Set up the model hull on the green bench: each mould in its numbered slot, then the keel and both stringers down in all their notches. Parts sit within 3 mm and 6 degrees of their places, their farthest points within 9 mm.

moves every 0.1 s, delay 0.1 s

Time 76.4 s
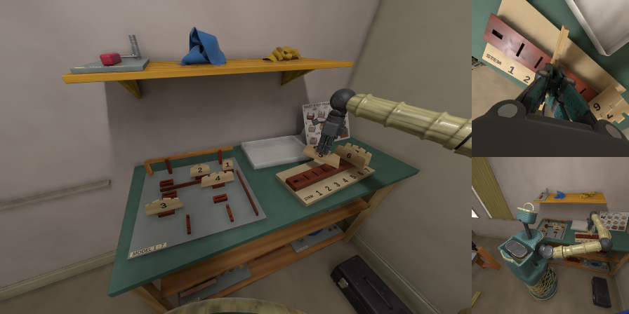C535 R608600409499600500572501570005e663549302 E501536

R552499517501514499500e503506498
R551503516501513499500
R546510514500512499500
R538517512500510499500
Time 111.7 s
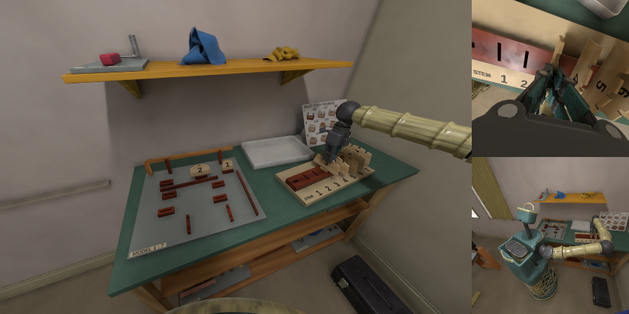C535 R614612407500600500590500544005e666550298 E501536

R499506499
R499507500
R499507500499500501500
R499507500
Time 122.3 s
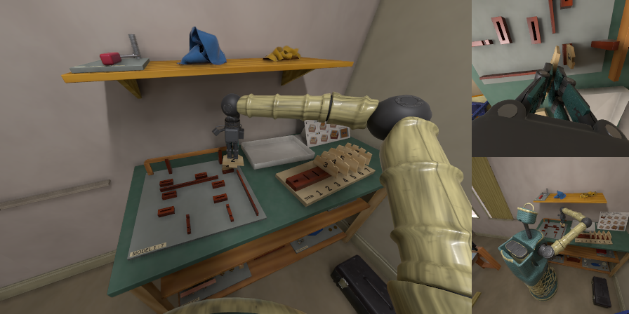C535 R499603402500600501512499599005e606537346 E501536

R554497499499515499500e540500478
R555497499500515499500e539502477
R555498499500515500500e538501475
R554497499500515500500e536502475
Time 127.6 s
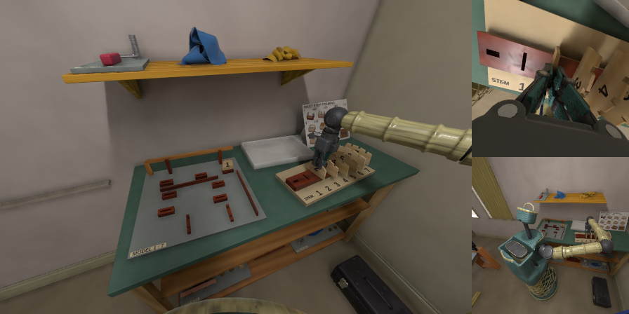C535 R600615401500600500589500545005e665549299 E501536

hold
hold
R499500500500500500510
hold
R499500500500500499524
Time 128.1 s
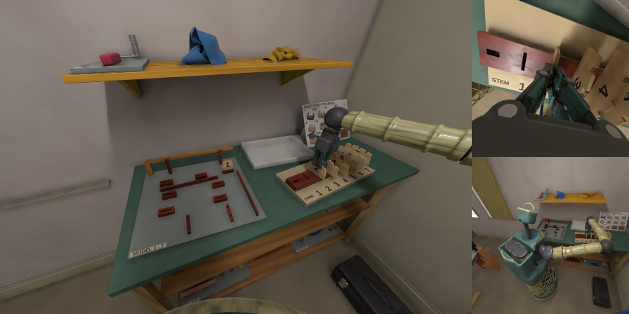C535 R600615401500600500589500545006e665549299 E501536

hold
hold
hold
R500498500
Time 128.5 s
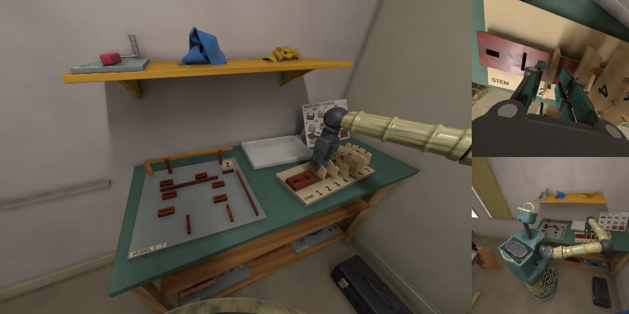C535 R600615401501600500589499545030e665549299 E501536

R500488500
R498477499
R490471500500497500500
R480471502500493500500e492490508
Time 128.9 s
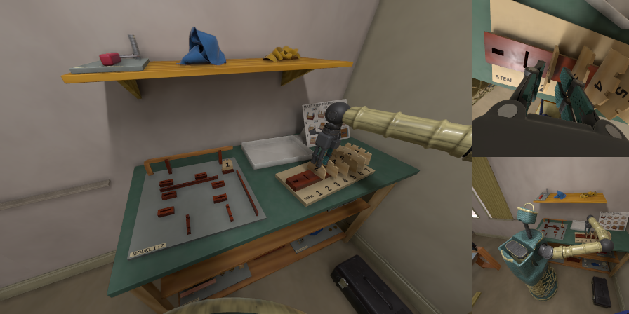C535 R600609401501600500589499545030e664547299 E501536

R467477504500488500500e486489516
R455485506500484500500e481489523
R449492506500482500500e478492527
R448497506500481500506e476493528
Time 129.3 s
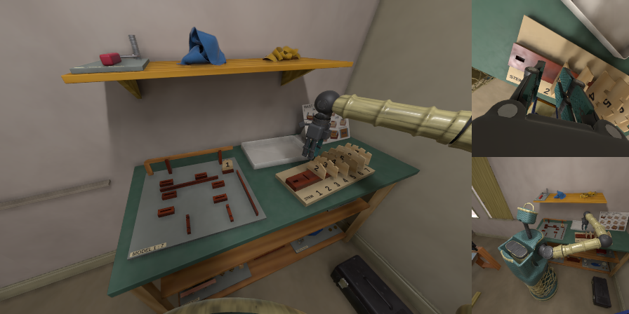C535 R584600403501600500579499562030e659542305 E501536

R449500506500481500500e475493527
R450501506500482500500e474494527
R449501506500482501500e473496527
R449501506500481501500e472498527
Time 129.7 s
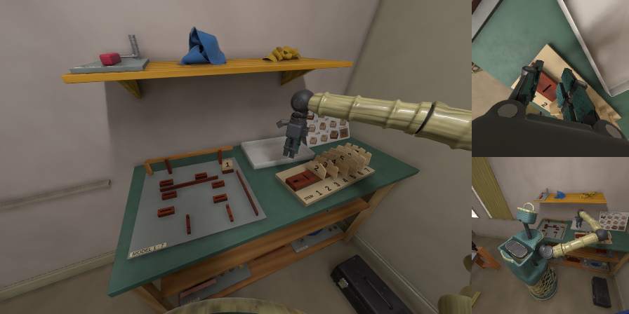C535 R562600405501600500558499581036e647539317 E501536

R450501506500481500500e470496526
R450501506500482500500e468497526
R449501506500482500500e468499525
R449501506500482501500e467501525
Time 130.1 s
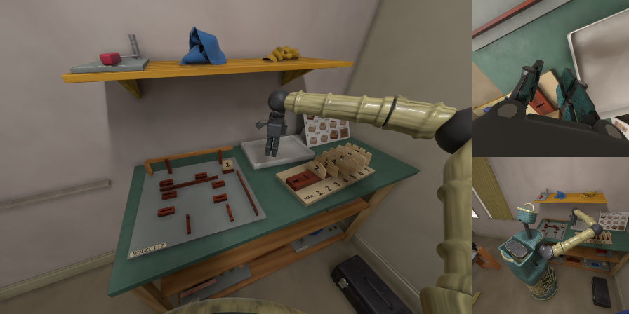C535 R540600408501600500533500594036e634537329 E501536

R450501506500482501500e466500523
R449501506501481500500e464501523
R449502506501481500500e463502522
R449502506500482500500e461502521
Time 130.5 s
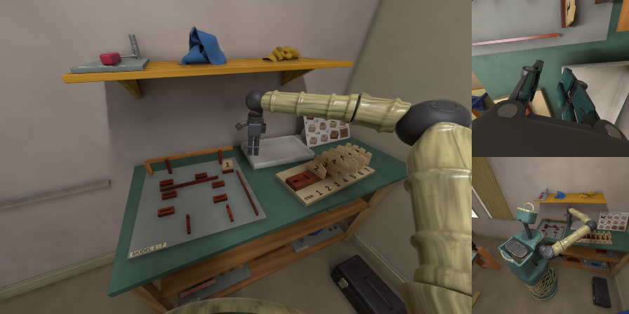C535 R518601410501600500505500600036e618538340 E501536

R450504506500482501500e460503520
R450507506500482501500e462506518
R457514505501484500500e465510517
R465520504501487500500e471513514
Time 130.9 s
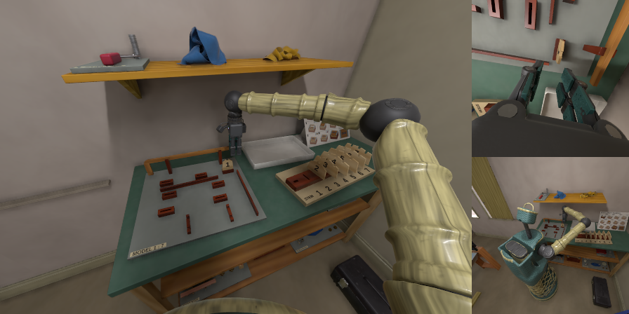C535 R496604413501600500478501598036e601539348 E501536

R479522503500492500500
R491519501500496501500
R498510500501499501500
hold
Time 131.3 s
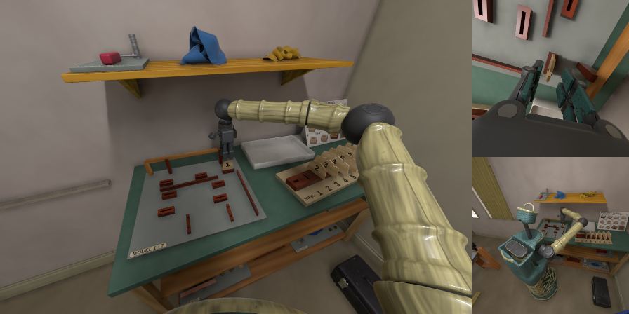C535 R489612414500600500468500595036e592544353 E501536

R500500500
hold
hold
hold
hold
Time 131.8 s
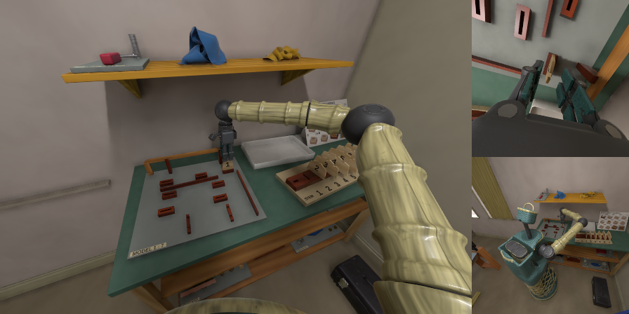C535 R488613414500600500468500595036e592544353 E501536

R501500499
hold
hold
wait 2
R500502501
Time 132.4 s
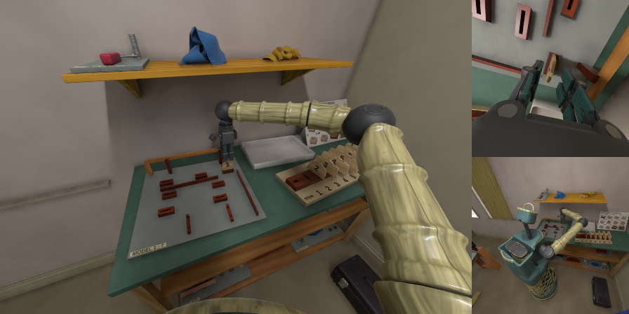C535 R489613414500600500468500595036e592544353 E501536

R500504501
R499505500
R499505500
R499505500
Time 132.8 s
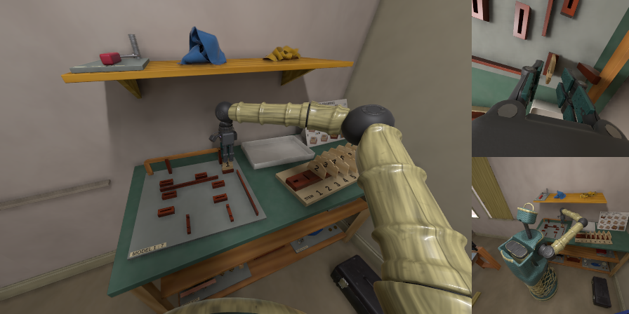C535 R489614414500600500468500595036e592544353 E501536

R500505500
R500505500e502506501
R500505500
R500505500
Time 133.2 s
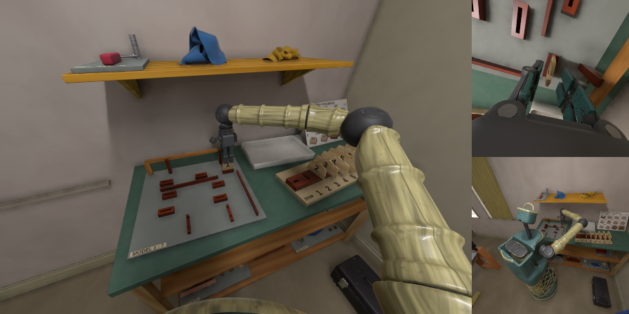C535 R489617414500600500468500595036e592546353 E501536

R500506499
R499506499
R500505500
R500505500
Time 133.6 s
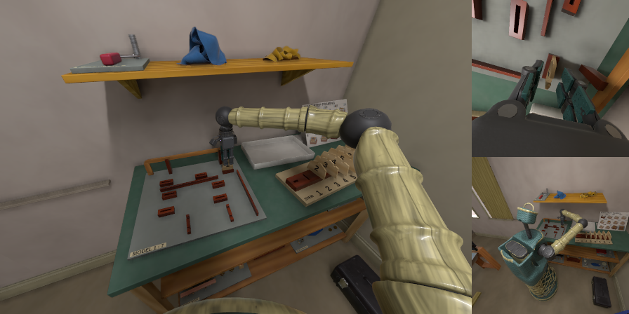C535 R489619414500600500468500595036e592547354 E501536

R500505499
R499503499
hold
R500500500500501500464
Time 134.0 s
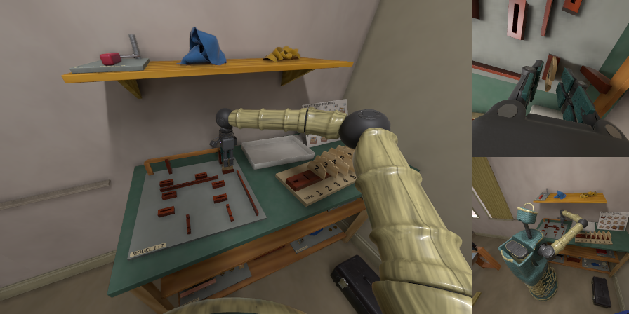C535 R489621414500600500468500595036e592548354 E501536

hold
R500500500500500500500
hold
hold
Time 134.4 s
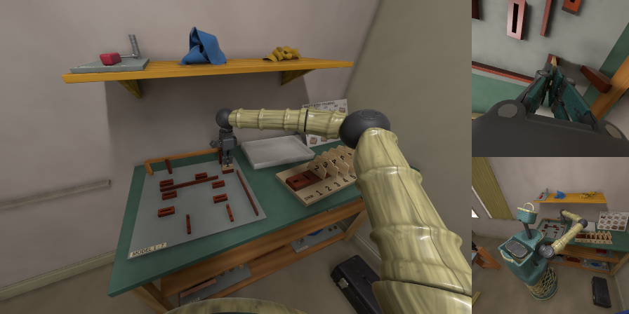C535 R489621414500600500468500595005e592548354 E501536

hold
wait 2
R500488500
R501476499e502491497
R509469497500504500500e509488494
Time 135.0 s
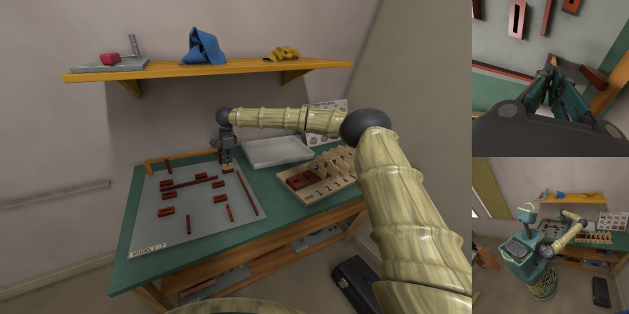C536 R489618414500600500468500595005e592547353 E501536

R519471496500508500500e517486491
R531476494500513500500e527486487
R540484491499517500500e534489484
R543490490499518500500e536491482
